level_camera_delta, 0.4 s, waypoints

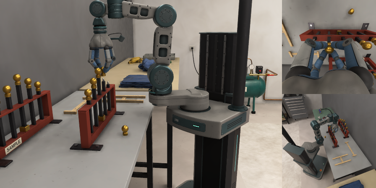R -181 189 1181, 1 100 0, -80 0 -60, 21, tips 0 -20 156, 21 0 156, 0 21 157, -19 0 157. Base. Camera 452, -1 26 97, 100 3 0

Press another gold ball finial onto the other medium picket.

R499501501499500500486t500527483i463501474m501459469r540501470 B501500500
